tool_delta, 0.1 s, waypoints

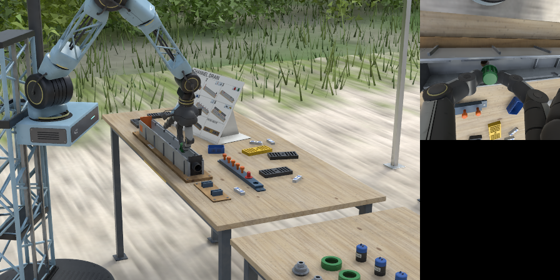R -107 819 2597, -8 97 23, -38 -24 89, 20, tips 0 -23 175, 30 126 156, 0 20 177, -30 125 157. Base. Camera 925, 0 30 96, 100 0 0

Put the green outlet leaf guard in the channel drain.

R500497517500500501485t500519493i500501499m500472488r500500500 B500500501
